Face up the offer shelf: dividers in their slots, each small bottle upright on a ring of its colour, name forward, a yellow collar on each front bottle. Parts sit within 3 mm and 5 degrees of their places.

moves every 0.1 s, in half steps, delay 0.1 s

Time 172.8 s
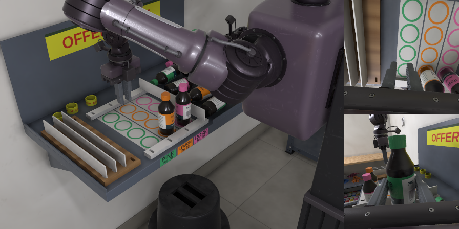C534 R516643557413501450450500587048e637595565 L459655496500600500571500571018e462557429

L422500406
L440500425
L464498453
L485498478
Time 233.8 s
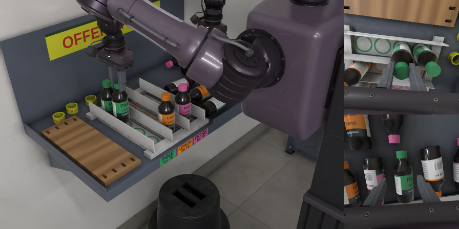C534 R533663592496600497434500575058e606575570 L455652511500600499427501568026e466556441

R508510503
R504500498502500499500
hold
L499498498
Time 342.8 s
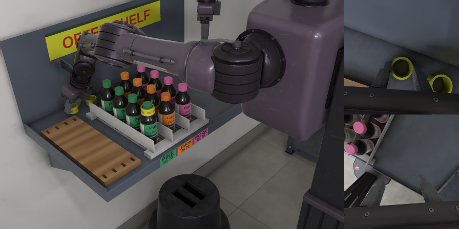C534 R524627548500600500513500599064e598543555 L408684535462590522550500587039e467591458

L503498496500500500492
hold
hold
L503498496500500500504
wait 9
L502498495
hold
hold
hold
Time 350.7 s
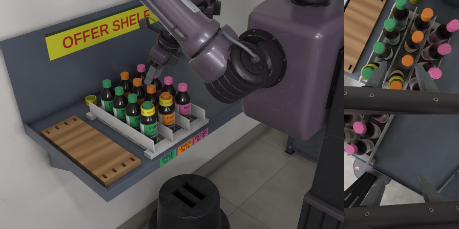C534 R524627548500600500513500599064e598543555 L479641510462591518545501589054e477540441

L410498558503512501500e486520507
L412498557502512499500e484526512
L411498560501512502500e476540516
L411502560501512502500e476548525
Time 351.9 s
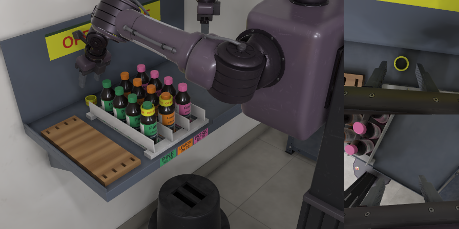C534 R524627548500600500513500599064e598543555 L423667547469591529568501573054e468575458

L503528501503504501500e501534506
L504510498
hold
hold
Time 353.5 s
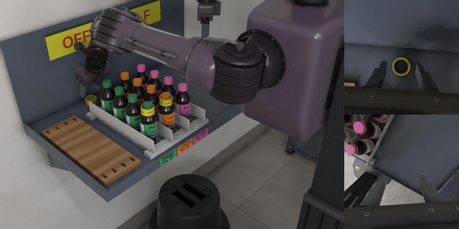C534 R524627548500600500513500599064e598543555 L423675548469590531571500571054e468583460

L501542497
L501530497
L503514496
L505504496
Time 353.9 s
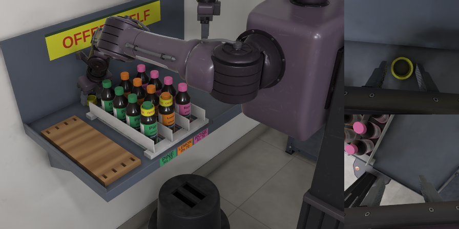C534 R524627548500600500513500599064e598543555 L423684548469590531571500571054e469589461

hold
hold
L501498497500500500480
hold
L501500497
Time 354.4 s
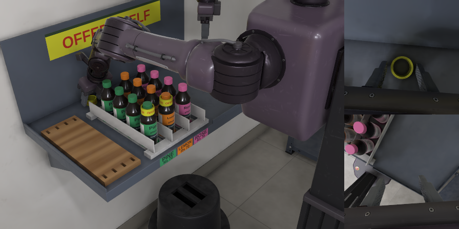C534 R524627548500600500513500599064e598543555 L423684547469590531571500571054e469589461

hold
hold
hold
L503498496500500500493
L503498496500500500504
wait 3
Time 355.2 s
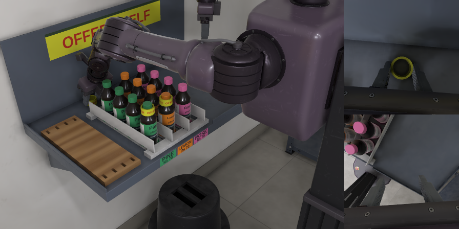C534 R524627548500600500513500599064e598543555 L423684547469590531571500571039e469589462

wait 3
L501490497
L501476497
L503450496500502500500
L505428497500504500500
L513414494498508501500
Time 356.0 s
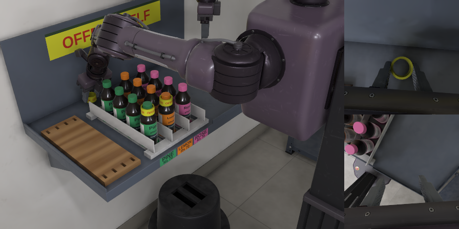C534 R524627548500600500513500599064e598543555 L423679548469590531571500570039e468586460

L527410487497514499500
L555408476499518498500
L581410466499518498500
L596414461497518499500
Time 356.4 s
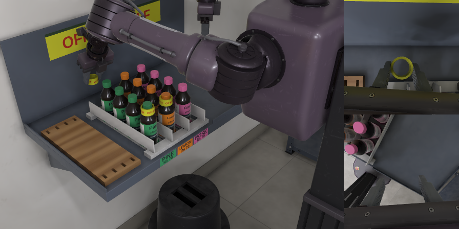C534 R524627548500600500513500599064e598543555 L430659545473590533578500563039e465572452

L602420458497518499500e500440453
L604444457499518498500
L605468459499518498500
L603488460499518498500
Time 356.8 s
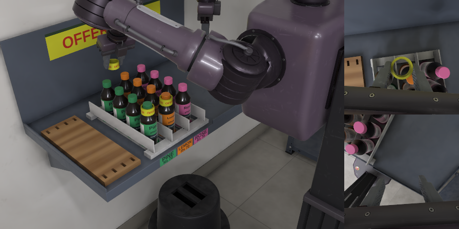C534 R525627547500600500513500599064e598543555 L451643537478590536586500552039e464559439

L603498460499518498500
L604500457499520498500e502488486
L604500457500520500500
L604500457500518500500
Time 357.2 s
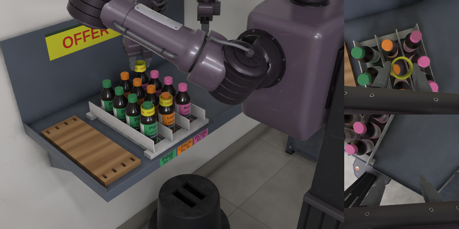C534 R524627548500600500513500599064e598543555 L474641528483591539592500539039e463556433

L605502459499518498500
L599506462500518500500
L589514464500516500500e508494516
L563522474502510499500e506498517
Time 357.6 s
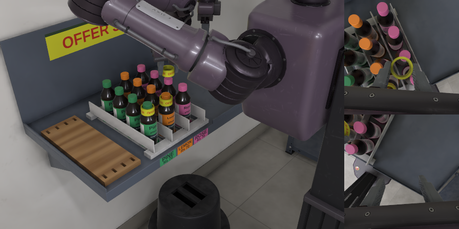C534 R525627547500600500513500599064e598543555 L496642519489591541597500526039e464555433

L535522485502506499500
L514514493
hold
L501500497
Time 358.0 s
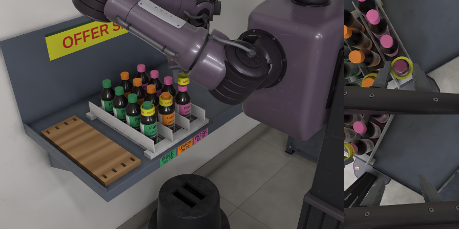C534 R525627548500600500513500599064e598543555 L505646515491590542598500520039e465555436

hold
hold
L502502499
L500508500500498500500
L500518500
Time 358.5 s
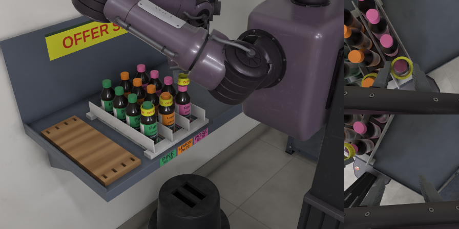C534 R525627547500600500513500599064e598543555 L505646515491590542598500521039e465555436

L501526497500498500500
L501528497
L501528497
L501524497
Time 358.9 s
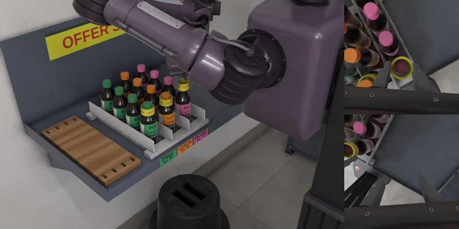C534 R524627548500600500513500599064e598543555 L505652515491590542598500522039e464558439

L501520497
L502510499
L502502499500500500515
L503500496
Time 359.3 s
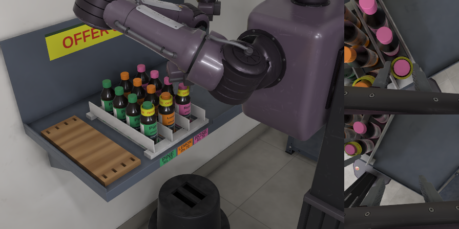C534 R524627548500600500513500599064e598543555 L505656515491590542598500522039e464560441

L503502496
hold
hold
hold
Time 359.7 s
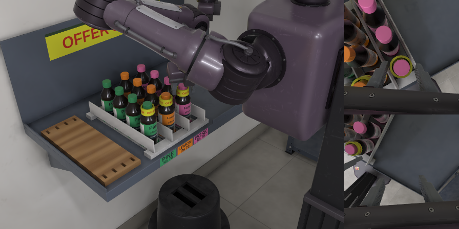C534 R525627548500600500513500599064e598543555 L505657515491590542598500522054e464560441

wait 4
L500498500
hold
hold
hold
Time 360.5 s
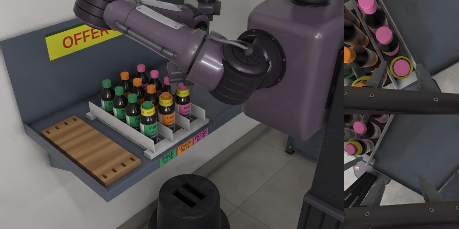C534 R524627548500600500513500599064e598543555 L505657516491590542598500522054e464560441

L501488497
L501474497
L501444497498500501500
L498416496496500500500e513454472
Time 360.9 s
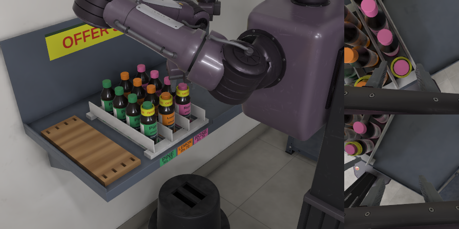C534 R524627548500600500513500599064e598543555 L505653515491590542598500522054e464559440

L493402490490500498500
L482402480485500496500
L454422460483500497500
L426446442483500497500
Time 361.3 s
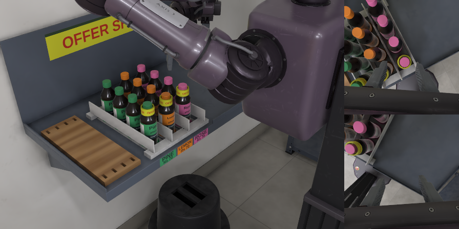C534 R525627548500600500513500599064e598543555 L502632512492594534598500522054e467549431

L411474429482500495500e489506421
L405494426480500496500e491510429
L405500426480500496500e500502440
L407500427480500496500e506496448
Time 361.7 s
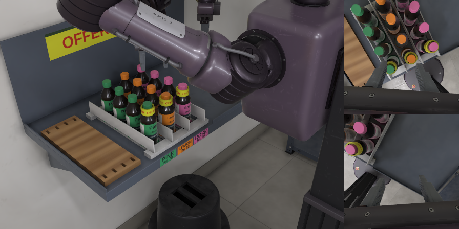C534 R524627547500600500513500599064e598543555 L482627497496598521598500522054e464550414

L410500428481500498500e503502461
L410500428481500498500e509492472
L411500429481500498500e512486483
L419498437484498499500e507492492
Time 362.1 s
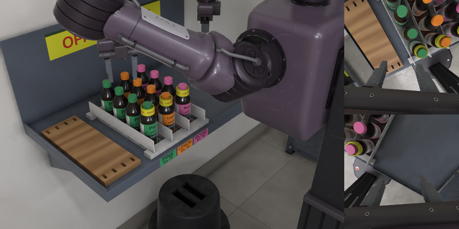C534 R524627547500600500513500599064e598543555 L461627481499600507598499522054e466549403

L444498456488498499500
L470498474494500501500
L490498489496500502500
hold
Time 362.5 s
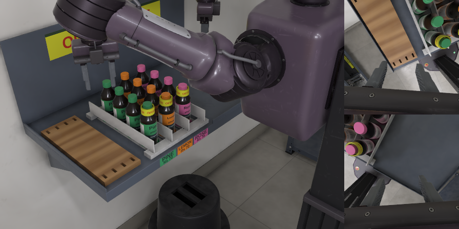C534 R524627547500600500513500599064e598543555 L450627473501600500598499522054e467549401

hold
L503500501
hold
hold
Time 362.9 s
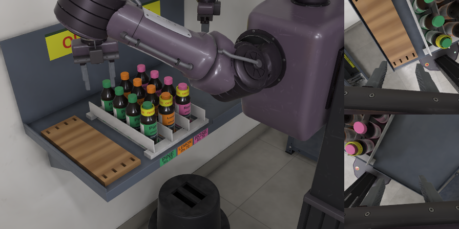C534 R524627547500600500513500599064e598543555 L450627473500600500598500522054e467549401

hold
hold
hold
hold
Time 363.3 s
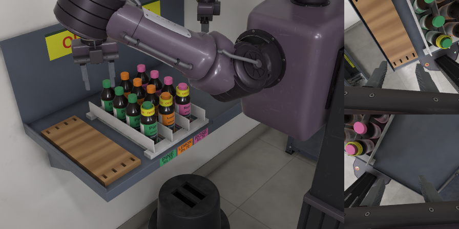C534 R524627547500600500513500599064e598543555 L450627473500600500597500522054e467549401

hold
hold
hold
hold
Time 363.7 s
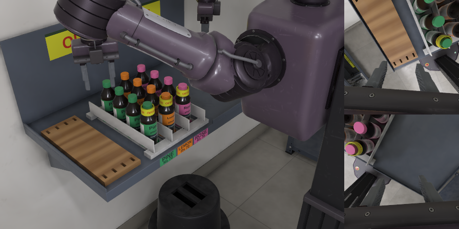C534 R524627547500600500513500599064e598543555 L450627473500600500597500522054e467549401

done
